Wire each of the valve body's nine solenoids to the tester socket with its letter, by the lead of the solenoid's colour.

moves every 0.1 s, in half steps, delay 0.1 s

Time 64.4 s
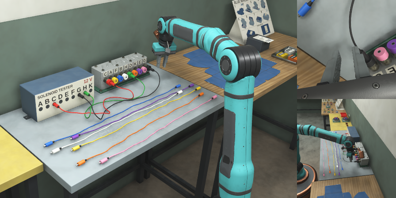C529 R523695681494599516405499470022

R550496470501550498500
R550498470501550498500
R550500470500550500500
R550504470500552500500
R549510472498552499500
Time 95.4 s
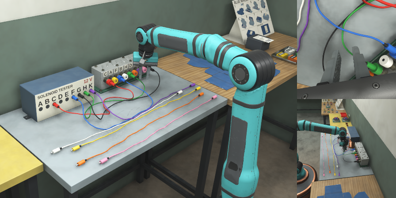C529 R503695646499598517400500498022

R627502558501546498500
R627508558501546498500
R627516558501544498500
R625522557501544498500
R623530556501546498500
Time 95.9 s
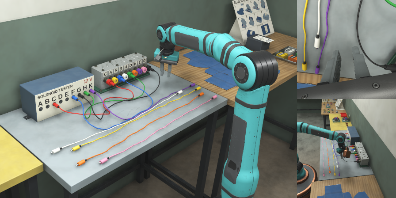C529 R529696658505598517405499531022

R623536553499546497500
R619542551498546499500
R612544548500542500500
R595540540501536498500
R575532532501528498500
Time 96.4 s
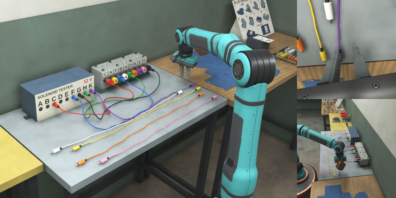C529 R554704670510599513420500560022

R546518518
R523508508501508498500
hold
R501498498
hold
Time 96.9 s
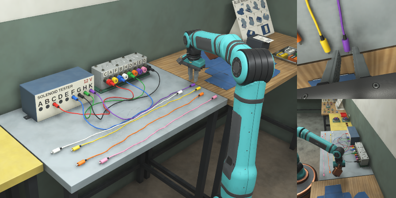C529 R564709675512598512428500569022

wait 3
R499496497
hold
hold
R500512496500506500500
R502526497500512500500
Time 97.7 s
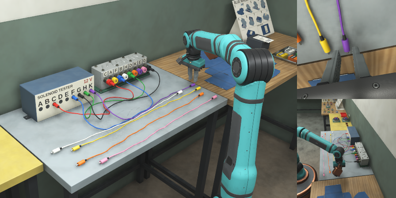C529 R564709675512598513428500570022

R501536498500512500500
R501536498
R499528497
R500518496
hold
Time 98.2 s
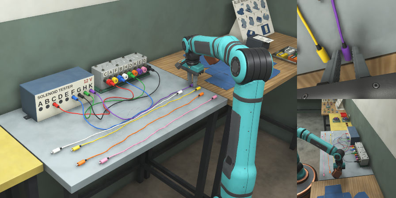C529 R564716675513598512432500574022

R501502498
hold
R501498498500500500478
hold
hold
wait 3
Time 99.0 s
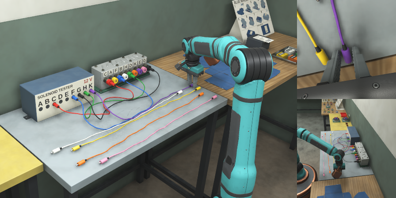C529 R564717675513598512432500574014

hold
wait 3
R497476498500490500500
R488456500500480500500
R476440501500466500500
R462440504502458501500
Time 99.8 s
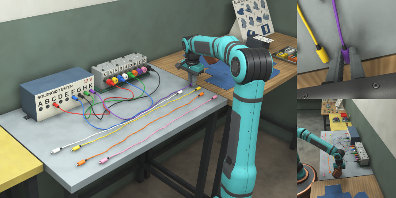C529 R563714675513598512429501570013

R451444506502454501500
R444450506502452501500
R439454506500450500500
R437458505500450500500
R432464502499450502500
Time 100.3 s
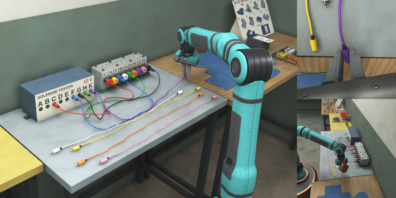C529 R553703676508598516410500544013

R431470496499452502500
R429474492501450503500
R428480489502450501500
R427484488502450501500
R428488487500452500500
